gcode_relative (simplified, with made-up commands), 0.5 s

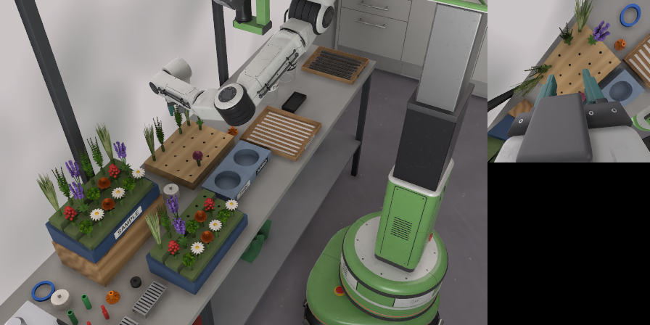R 754 175 987, 27 -20 -94, -60 -80 0, 52. Base. Camera -285 1319 2192, 40 -59 -70, -85 -52 -5

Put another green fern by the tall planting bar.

G91 G1 X57.5 Y-51.7 Z5.4 A0.3 B-0.1 C-18.3 S52.1
